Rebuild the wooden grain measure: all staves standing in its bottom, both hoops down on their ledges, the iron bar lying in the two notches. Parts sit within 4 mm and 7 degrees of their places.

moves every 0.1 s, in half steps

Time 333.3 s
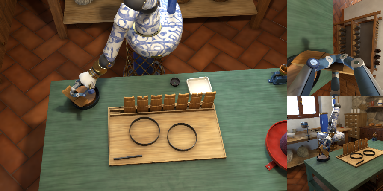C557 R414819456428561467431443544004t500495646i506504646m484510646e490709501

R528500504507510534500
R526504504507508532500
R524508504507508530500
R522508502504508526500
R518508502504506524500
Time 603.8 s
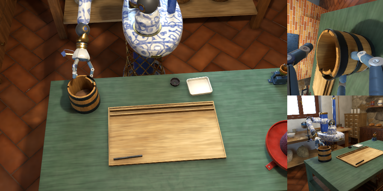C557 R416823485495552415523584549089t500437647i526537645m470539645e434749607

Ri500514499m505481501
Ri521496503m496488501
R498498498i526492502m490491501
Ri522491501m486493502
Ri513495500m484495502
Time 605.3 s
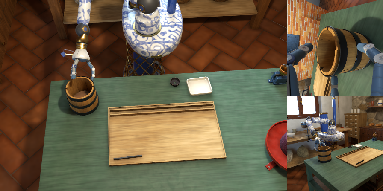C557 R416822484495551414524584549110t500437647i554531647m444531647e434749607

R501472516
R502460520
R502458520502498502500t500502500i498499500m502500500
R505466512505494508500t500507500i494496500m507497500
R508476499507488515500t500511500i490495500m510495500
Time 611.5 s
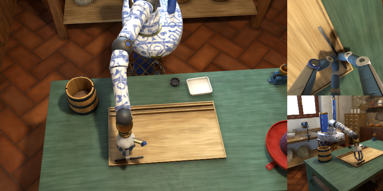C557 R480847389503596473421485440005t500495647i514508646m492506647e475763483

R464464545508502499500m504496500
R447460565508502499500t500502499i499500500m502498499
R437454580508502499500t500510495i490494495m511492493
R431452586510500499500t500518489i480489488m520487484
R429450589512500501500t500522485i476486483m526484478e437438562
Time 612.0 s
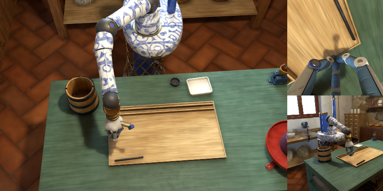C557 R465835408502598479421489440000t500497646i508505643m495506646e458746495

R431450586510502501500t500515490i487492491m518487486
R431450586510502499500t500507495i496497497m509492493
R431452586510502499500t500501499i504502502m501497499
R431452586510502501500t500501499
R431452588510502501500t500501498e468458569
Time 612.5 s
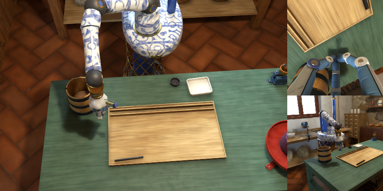C557 R447822431501599486420492441001t500495646i510506644m494506646e446730513

R429456589510502499500e470466571
R430462590512500499500m502498498e474470569
R430466590512500501500e480470568
R428474593510502501500t500498501i502501502m499500501e482474566
R430484590510502499500t500499501i499500502m501499501e485480564
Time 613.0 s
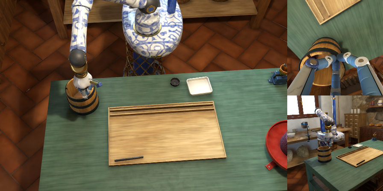C557 R428813456500600494419497442004t500494646i512507646m493506647e439721532

R439496580508502499500e486488551
R450504567508502501500i496498500m502498500e489496539
R464508547i496497500
R477510532504500502500i496497500
R489506515t500499500i496497500m502498499
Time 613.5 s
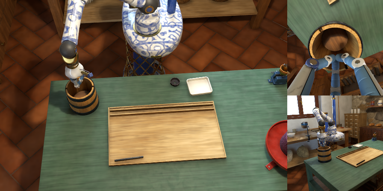C557 R417815470499600499418499442001t500493647i508505647m493505648e437720543

R498502504502500500500t500500499i498499499m501499499
Rt500504498i495497497m505497497
Rt500508496i491495494m510495494
Rt500504498i496498497m505497497
B501500500
Ri496498498 B502500500
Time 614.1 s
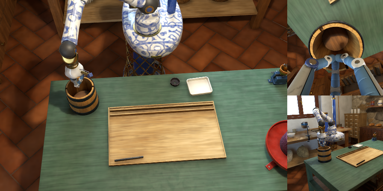C557 R417815470500600499418499442000t500493646i507504646m494504647e436720542

B504500500
B506500500
B508500500
B509500500
B509500500
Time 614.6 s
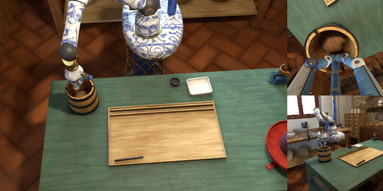C557 R417815466500600500418499442000t500493646i507504647m494504647e437720539

B510500500
B510500500
B510500500
B509500500
B509500500
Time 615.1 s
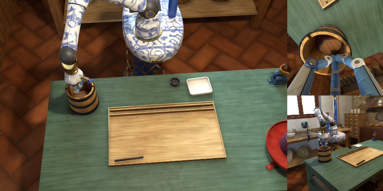C557 R418815461500600500418499442000t500493646i507504647m494504647e437720534

B508500500
B507500500
B505500500
B503500500
hold
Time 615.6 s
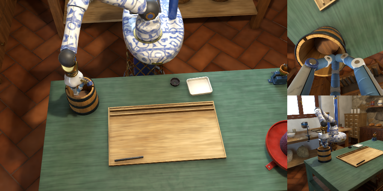C557 R418815458500600500418499442000t500493646i507504647m494504647e437720531

hold
hold
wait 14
R500488500
R504478496t500501499i498499498m502499498
R516484480498500500500t500494499i503502499m496503499
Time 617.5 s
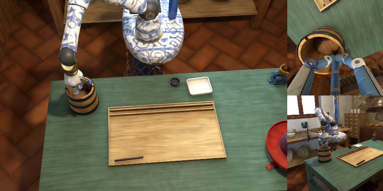C557 R419812457500600499418499442000t500492646i508504646m494505647e438719531

R533498461t500488500i508505500m490506500
R553516439498498500500t500488501i509506501m489506501
R567530422496498498500t500492501m492505501e509524439
R577538413496498498500m496502500e510534429
R579540411496498500500e517536422
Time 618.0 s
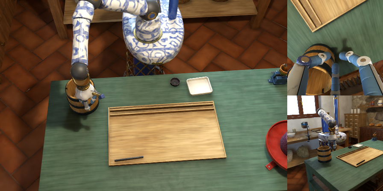C557 R435819438500600497419499441024t500480647i516510647m483511647e441723517

R580542409496498500500e525538420
R582542410t500501500m500499500e531542421
R582542410496498500500e535546423
R580542411494498501500
R582542410494498501500
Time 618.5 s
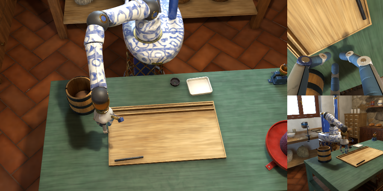C557 R457830414501600495420497440023t500481647i517510647m483510647e450735495

R581542413494498501500
R583542412
R579542413494498499500
R571538421
R559530435494498501500
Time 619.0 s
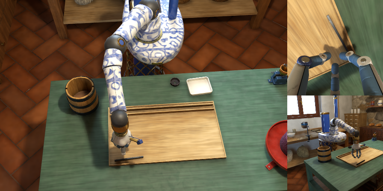C557 R478841392502600492421496439023t500481647i517510647m483510647e468752476

R542522452
R527516467
R513508485
hold
R498500500498500500500
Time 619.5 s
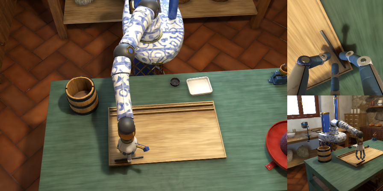C557 R483844386501600490421495439023t500481647i517510647m483510647e478760471

hold
hold
R498506500
R498514500
R500522500502498500500
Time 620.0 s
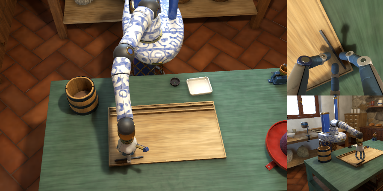C557 R483846386501599490421495439023t500481647i517510647m483510647e478761471

R500526500
R500524500502500500500
R500516500
R500508500
R500502500
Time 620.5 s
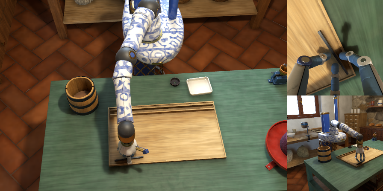C557 R483851386502600491422496438023t500481647i517510647m483510647e480766470

hold
hold
R500502500
R500506500
R500508500
R500508500
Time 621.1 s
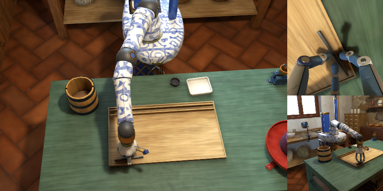C557 R483852386502600491421496438023t500481647i517510647m483510647e480767470

R500510500
R500510500
R500510500
R500508502
R500500500
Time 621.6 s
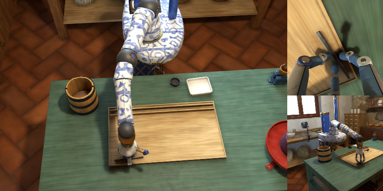C557 R483854387502600491421496438022t500481646i516510647m483510646e481768470

hold
Rt500499500
Ri501500500
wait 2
Ri500499500
Rt500504500i496497500m504498500
hold
Rt500504500i496498500m504497500
Rt500504500i495498500m504497500
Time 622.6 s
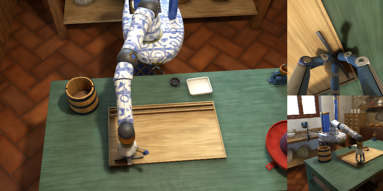C557 R483854386502600491421496438015t500484646i513507647m486508647e481768470

Rt500504500i495498500m504497500
Rt500505500i495497500m505498500
Rt500505500i500500499m505498500
R500500502t500499500m506497500
Rt500499499m506497499
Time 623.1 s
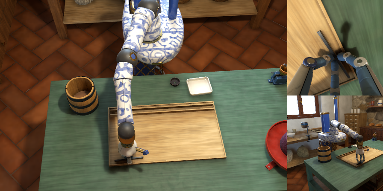C557 R483854386501600491421496438008t500489647i513508647m491505648e481768470

Rt500502499i497498498m503499498
Rt500512496i486492493m512494492
Rt500519491i476487485m520489484
Rt500521488i472484480m525487480
Rt500519488
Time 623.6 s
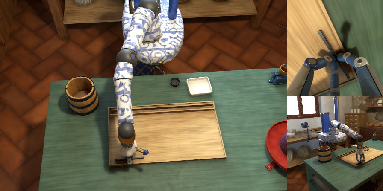C557 R483854387502600491422496438002t500493646i511507646m494502645e481768470

hold
hold
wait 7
R500490500
R500482500
R500474500
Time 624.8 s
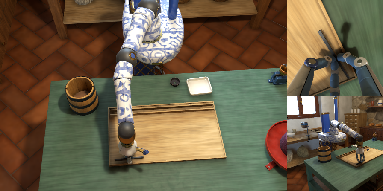C557 R483853387502600491422496438001t500493645i511507646m494502645e480767470

R498470500
R498472500
R500478500
R502488500
hold
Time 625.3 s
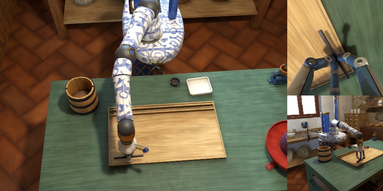C557 R483847386501600491422496438001t500493645i511507646m494502645e479762470

hold
R498486502
R495474507
R480468524
R462468544
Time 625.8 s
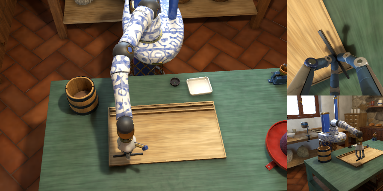C557 R481843388501600491422496438001t500493645i511507646m494502645e476757472

R443462565502500500500
R431458582e417424561
R427456589e422426569
R425456589e432432574
R428456591504500500500e443438577
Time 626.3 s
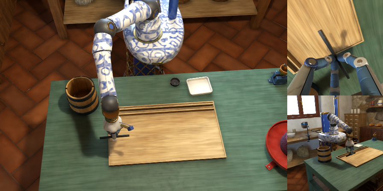C557 R464832409501600491422495438001t500493645i511507646m494502645e456737489

R428454591
R428454591
R428454591
R428456593504502500500e467456585
R430458592
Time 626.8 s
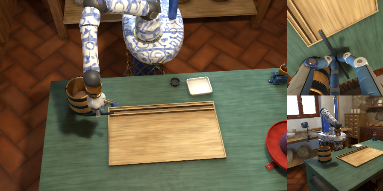C557 R444820433501600493421496439001t500493645i511507646m494502645e445722511

R430462592
R430464594
R428472597e485476584
R430480594504500498500e487486577
R439492586e490490565
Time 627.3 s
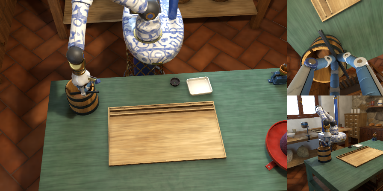C557 R425812459501600494421497439001t500493645i511507646m494502645e441713534

R452502570e492494551
R464506549e495500535
R477508532e496502520
R489506515e497502508
Re498500502
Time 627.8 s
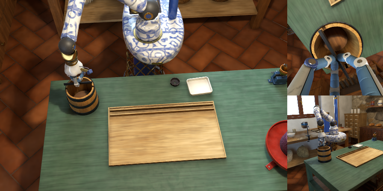C557 R417814471502600494421498439001t500493645i511507646m494502645e440713542

hold
hold
hold
hold
R502500500500502502500
R502504498
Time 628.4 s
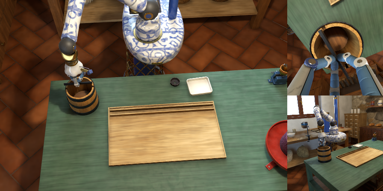C557 R417814471501600495420497439001t500493645i511507646m494502645e440713542

R502506498502504500500
R500508498502506500500
R502508498502506500500
R504508496502506500500
R504510496502506500500
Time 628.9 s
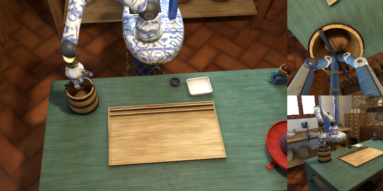C557 R418816470501600496417499444001t500493645i511507646m494502645e440713540

R502510496500506500500
R502510498500504500500
R502508498500504502500
R502508498
R500510500500500500500
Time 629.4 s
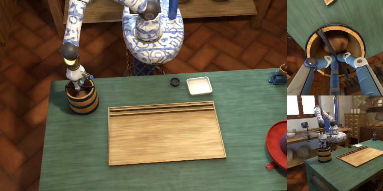C557 R418819469500600497416498446001t500493645i511507646m494502645e440714538

R500510502
R500498500
hold
hold
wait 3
R500496502
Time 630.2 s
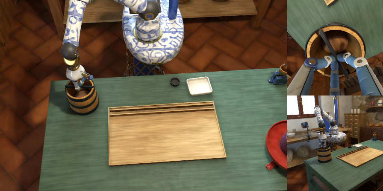C557 R418819469500600497416498446001t500493645i510507646m494502645e440714538

R500492502
R500486502
R500484504
R501486506
R500490504
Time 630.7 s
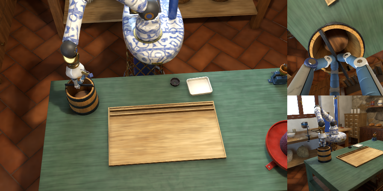C557 R418816470500600497416498446001t500493645i510507646m494502645e441712539

hold
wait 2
R500500500
R500502500502496500500
R500504498502492500500
R500504498502492500500
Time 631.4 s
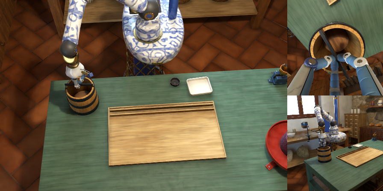C557 R418816470500600498417499444001t500493645i510507646m494502645e441713539

R500504498500490500500
R500504496500490500500
R500506496502492500500
R500506498502494500500
R500506500500496500500
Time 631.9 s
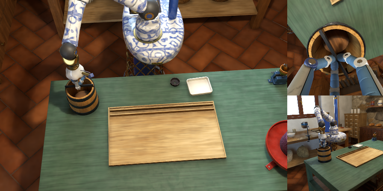C557 R418818469501600499422500437001t500493645i510507646m494502645e439714537

R500506500
R500508500
R500508500
R500508500
R500508500
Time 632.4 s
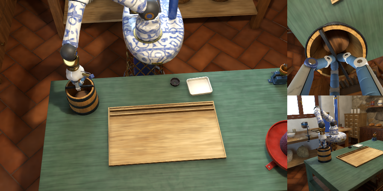C557 R418820469501600498422500437001t500493645i510507646m494502645e439715537

R500508500
R500506502
R500504500
hold
hold
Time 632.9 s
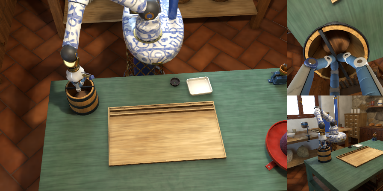C557 R418822469501600499422500437001t500493645i510507646m494502645e438716537

hold
R500500500
R500502500
R500504500
R500504500t500514492i480487487m519491487
Rt500505497i493495496m507497496
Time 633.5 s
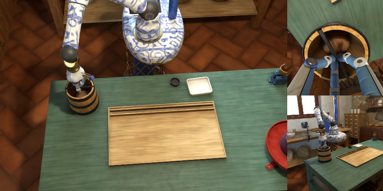C557 R418822469501600498422500437001t500493645i510507646m494502645e438717536

R500498500t500499500i501500500m499500500
Rt500499500i501501500m499501500
Rt500499500i501501500m499501500
R502498500t500498499i501501499m498501499
R500494500
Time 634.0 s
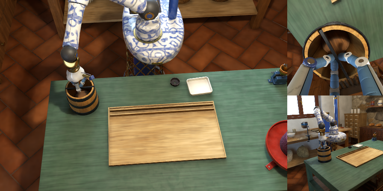C557 R418822469501600498422500437007t500490646i513509647m492503646e438716536

R500482500t500492500i506503499m492506500e501496508
R500470500t500486501i510505500m487509501e505490512
R500462502498500504500t500485501i511506500m486510501e513480513
R500460500495500507500i507503501
R502458500487500515500t500495500m495504501
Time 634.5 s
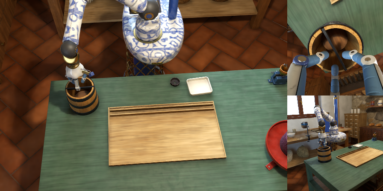C557 R418814469498600497423496437036t500474646i523514646m478512646e441712539

R502456500478500524500
R504448500473500531500
R504440498471500533500
R506446495473500531500
R506458495476500524500
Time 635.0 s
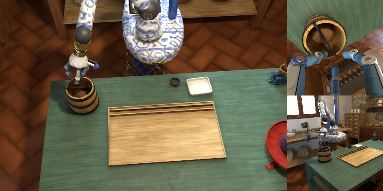C557 R418800468472592474428462442040t500472646i525514647m476514647e460695546

R504474498483500518500
R502488500489500511500
hold
hold
hold
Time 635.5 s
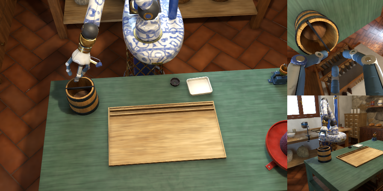C557 R418797468464587466432450446040t500472646i525514647m476514647e469690545

hold
hold
hold
hold
hold
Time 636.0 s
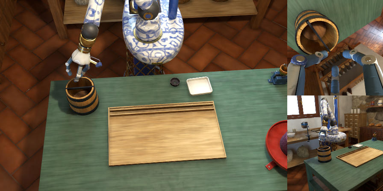C557 R418797468464587466432450446040t500472646i525514647m476514647e469690545

hold
hold
hold
hold
hold
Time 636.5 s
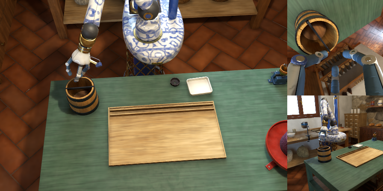C557 R418797468464587466432450446040t500472646i525514647m476514647e469690545

done
